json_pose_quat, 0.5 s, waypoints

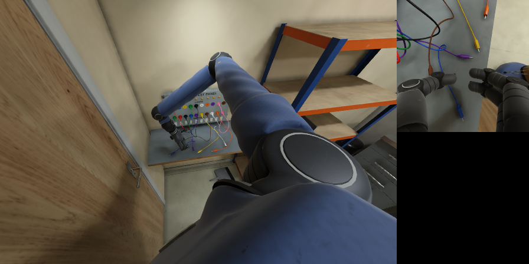R 649 -438 83, -18 -32 -93, -89 46 1, 23, tips 0 -23 159, 15 21 160, -15 22 160. Base. Head -44 46. Camera 117 -62 911, 49 -48 -73, -70 -72 0
{"arm": {"position": [0.649, -0.438, 0.083], "rotation": [0.165, 0.511, -0.838, 0.093], "gripper": 0.023, "thumb": [0.000, -0.023, 0.159], "index": [0.015, 0.021, 0.160], "middle": [-0.015, 0.022, 0.160]}, "base": [0.000, 0.000, 0.000], "head": [-0.772, 0.808]}

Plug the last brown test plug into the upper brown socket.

{"arm": {"position": [0.688, -0.467, 0.054], "rotation": [0.161, 0.515, -0.837, 0.091], "gripper": 0.022, "middle": [-0.015, 0.023, 0.160]}, "base": [0.000, 0.000, 0.001]}
